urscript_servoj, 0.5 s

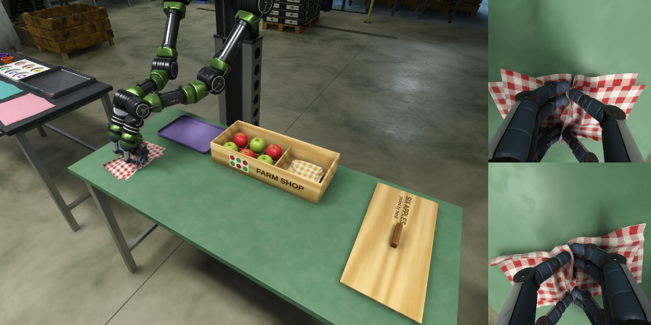R joints -18 34 63 -18 -63 -150, 699 -48 15, -5 0 -100, -99 14 5, 0, tips 0 -7 142, 12 10 144, -12 9 144. L joints -17 37 58 -7 -58 -169, 715 38 15, -5 0 -100, 99 -13 -5, 0, tips 0 7 142, 12 -7 144, -12 -7 144. Torso joints 638. Base. Camera 1263 895 772, -65 -41 -64, -53 85 0
servoj([-0.3162, 0.5926, 1.0956, -0.3106, -1.1060, -2.6254]) # right
rq_move(255) # right
set_thumb([0.000, -0.007, 0.142]) # right
set_index([0.012, 0.010, 0.144]) # right
set_middle([-0.012, 0.009, 0.144]) # right
servoj([-0.2949, 0.6401, 1.0151, -0.1150, -1.0126, -2.9452]) # left
rq_move(255) # left
set_thumb([0.000, 0.007, 0.142]) # left
set_index([0.012, -0.007, 0.144]) # left
set_middle([-0.012, -0.007, 0.144]) # left
set_torso([0.638])
set_base([0.000, 0.000, 0.0000])

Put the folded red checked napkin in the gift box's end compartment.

servoj([-0.3159, 0.5944, 1.0882, -0.3104, -1.1050, -2.6253]) # right
set_thumb([0.000, 0.008, 0.134]) # right
set_index([0.012, -0.004, 0.138]) # right
set_middle([-0.012, -0.005, 0.138]) # right
servoj([-0.2966, 0.6095, 1.0700, -0.1163, -1.0313, -2.9464]) # left
